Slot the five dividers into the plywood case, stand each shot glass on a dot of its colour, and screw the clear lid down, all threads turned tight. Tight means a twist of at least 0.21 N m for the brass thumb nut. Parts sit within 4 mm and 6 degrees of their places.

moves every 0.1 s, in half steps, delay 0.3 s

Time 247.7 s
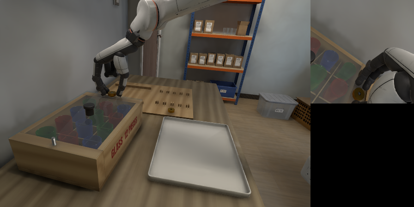C525 R466566409500600501402500520035t521538677i533594678m509594678r486558592l470556583e587475356

R502498499498444501500
R504498498498454501500
R503498497498470501500
R503498497497486499500
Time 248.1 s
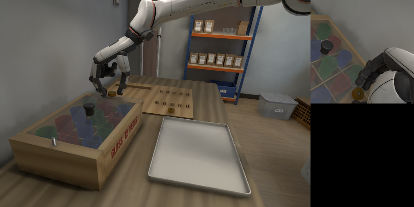C525 R466566409500600501402500479035t521538677i533594678m509594678r486557594l470556584e584484363

hold
hold
hold
hold
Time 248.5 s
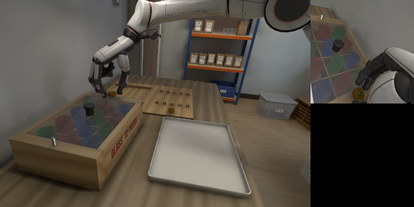C525 R466566409500600500408500461035t521538677i533594678m509594678r486557594l470556584e580493368

hold
R501498497
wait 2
R502498499
hold
Rt501503500i500497500m500498500
R504498498t501504499i500498499
R504500500t501513497i500494498m500494498r500501497l501500497
Rt500503500i500496500m500496500r500501500l501500500
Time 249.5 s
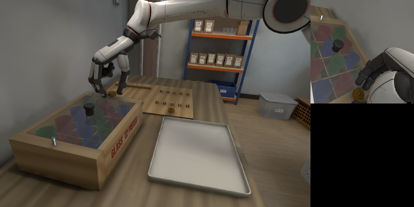C525 R466566409501600499408500461035t521538677i533594678m509594678r486557594l470556584e579494368

Rt500496501i500498501m500496501r500500501
Ri500504501m500497501l500500502
Rm500495500
Rt500507499i500496499m500497499r500500499
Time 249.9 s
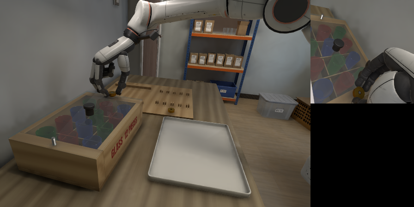C525 R467566409501600499408500461023t522545675i533589677m508589677r486557592l470556583e580493368

Rt502521494i499487497m500491496r500500496l500500497
Rt503533489i498482495m500486493l501500496
R501498497500504500500t502525492i498489497m500488494r500500496l501501496
R501496497500518500500t502522493i498490497r500500496l501501496
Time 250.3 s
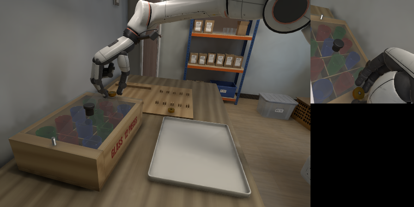C525 R467566409501600499408500461027t522541676i533591678m508587678r486557594l470556585e580493368

R501496497500534500500t502524492i498489497m499488495r500500496
R502498499501550502500r500501496l501501497
R502498499503560501500t504530490i498487496m499486494r500501496l500501497
R501498497502562499500t504533487i497485494m499485493r499501496l500501497
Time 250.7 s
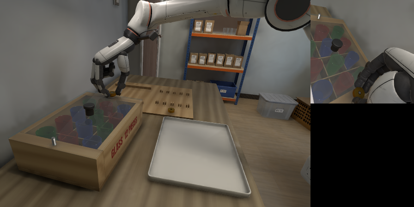C525 R467567409501600499406501467019t521545676i533586677m509585677r486557589l470557580e581491367

R501498497502556499500r499501496l500501497
R502498499503552501500l500501497
R502498499504546500500t507532488i497486495r500502498
R500498500504536498500
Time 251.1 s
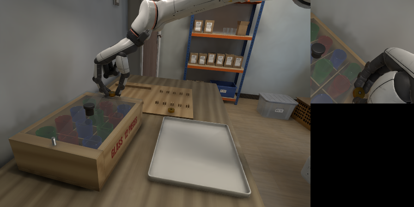C525 R467566409500600498400501508017t520546675i534585677m508585677r486558584l470558576e586479359

R500498500502528499500r500502498l500501499
R500498500502516499500
Rt510532488r499502499
hold
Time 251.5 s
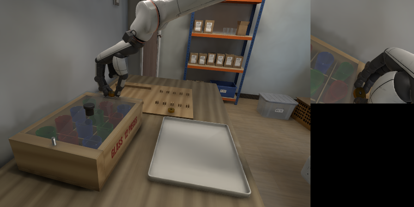C525 R467566408499600499408500539017t518546675i534585677m508585677r486559581l469559573e588474353

hold
R502498499502516499500
R502498499500530500500
R502498499500524500500t511532488i497485495
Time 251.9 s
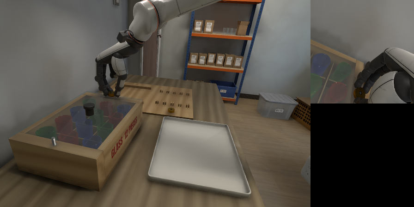C525 R467566408499600499412500548017t517546675i534584677m508585677r486561579l469560572e587474352

hold
hold
Rt513533488
hold
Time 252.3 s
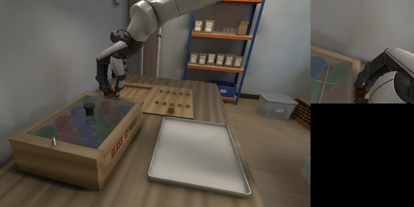C525 R467566408499600499419500558017t517547675i534584677m508585677r485561580l469560572e587473350

hold
R502498499500518500500
R502498499500532500500
R499498498502524499500
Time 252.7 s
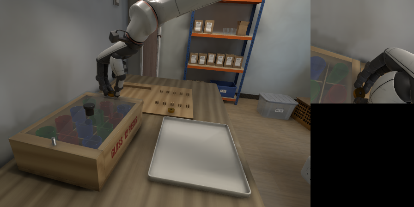C525 R467566408499600499420500560017t518547675i534584677m508585677r485561580l469560572e587473350

R499498498
hold
Ri496484494m500486494
R500498500500504500500
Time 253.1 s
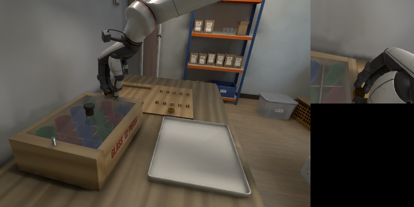C525 R467566408499600499429500570017t521546676i534585677m508584677r485561580l469560572e586474349

R502498499500516500500
R501498497499530498500
R501498497499538498500
R501498497502538499500
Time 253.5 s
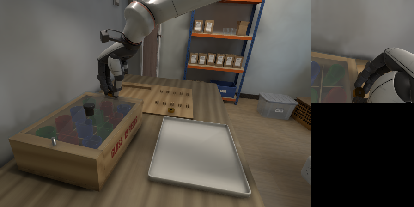C525 R467566408499600500430500571017t521546676i533585677m508584677r485561580l469560572e586474349

R501498497502524499500
hold
hold
R502500499500518500500
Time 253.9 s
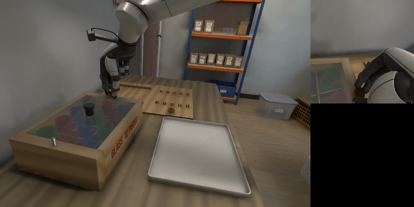C525 R467566408499600500450500587017t521546676i533586677m508584677r485561580l469560572e582476347

R502500499500532500500
R502498499499524498500
R502498499499510498500
hold
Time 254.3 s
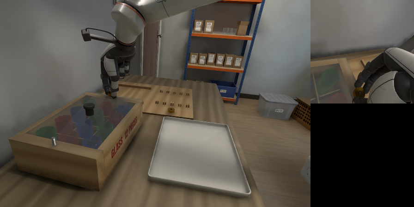C525 R466566408499600500457500590017t521547675i533585677m508585677r485561580l469560572e581477346

hold
hold
R504500500
Rt512532487i497483493
hold
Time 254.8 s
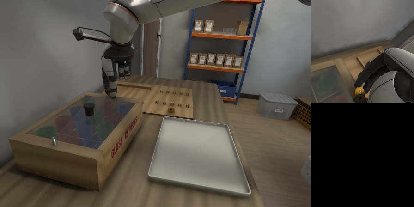C525 R466566408499600500466500594017t520547675i533585677m508585677r485561580l469560572e579480346

hold
R504500500500520500500
R504500500500532500500
R504500500500524500500
hold
R504500500499506498500
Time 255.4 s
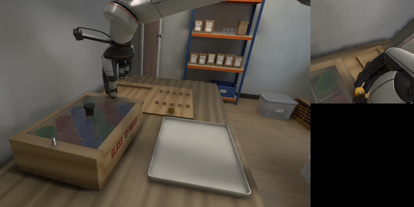C525 R466566408499600500471500596017t521547675i534585677m508585677r485561580l469560572e578481345

hold
hold
R504500500500502500500t508525491i497487495m500488495
Rt503508498i499496499m500496499
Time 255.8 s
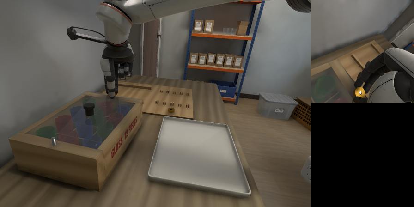C525 R466566408499600500480500598017t521547675i534585677m508585677r485561580l469560572e576483345

Rt500499500i500501500m500501500
Rt500499500i500501500m500501500
Rt501499500i500502500m500502500
Rt501498500i500502500m500502500
Rt501495500i499505500m500507500r500499502l500499502
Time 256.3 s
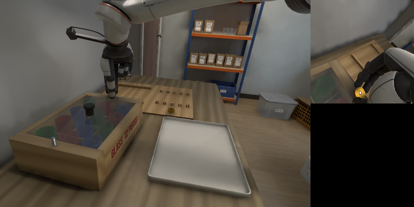C525 R466566408499600500480500598019t520546676i534585677m508586678r485561580l469560572e576483345

Rt501492501i499509500m500508500r500500505l500500504
Rt501491501i499510500r500497508l500498505
Rt500492501i500506501m501503500r500499504l501497508
Rt500494501i500500501r500496506l501498505
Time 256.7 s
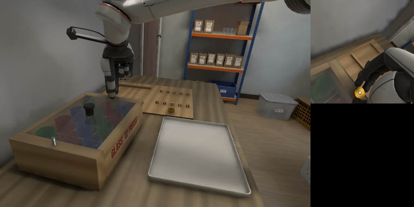C525 R467566408499600500481500598024t521543675i534589677m508589678r485561580l469560572e576484345

Rr500498507
Rr500498505l501500502
Rr500500503
Rt500498501r500501501l501500502
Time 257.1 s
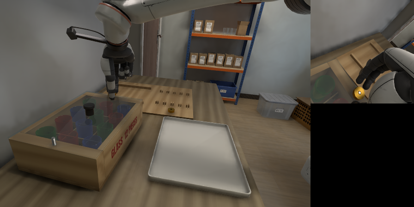C525 R467566408499600500482500598040t521536676i533598678m509596678r486558587l469557581e575484345

R504496498t500499501l501499502
R504474498
R506450500500498500500
R524434505500490500500t500502500
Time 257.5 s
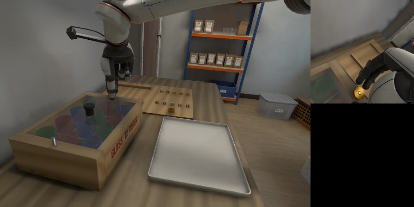C525 R467566408500600500482500598040t521535677i533597678m509596678r486557593l470557583e575484345

R545442514500480500500t500503499i500499500
R565466523500470500500t500507498i500497499m500498499r500500499
R579490524500466500500t500503500i500498500m500498500r500500501
R583504524501464502500t500505499i500498499r500500499
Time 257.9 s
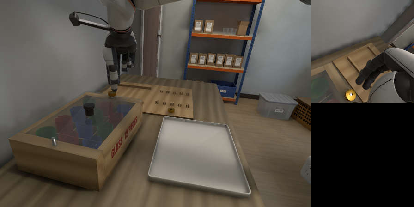C525 R469558409500600500479500598041t521534677i533597678m509596678r486557594l470556584e579479345

R581508525501464502500t501509498i500496499m500496499r500500496l500501497
R582512527498466501500t500499500i501500500m500500501r500500501l500500501
R581516525498466501500m500501500r500500501l500500501
R579522524500466500500r500500502
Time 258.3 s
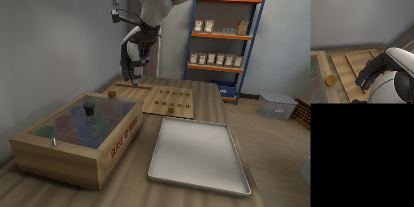C525 R487555415500600500451499587032t522540676i533594678m509594678r486557593l470556584e596464345

R576530523500466500500m500501500
R564532519498472501500
R552530516498480501500
R542528513499482498500
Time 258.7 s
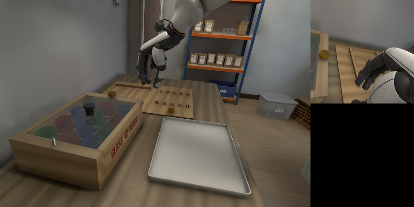C525 R504559420500600500430499571034t521539676i534594678m509595678r486557594l469556584e610457346

R539530512499482498500
R538530513500484500500
R537534511500484500500
R537536511500484500500
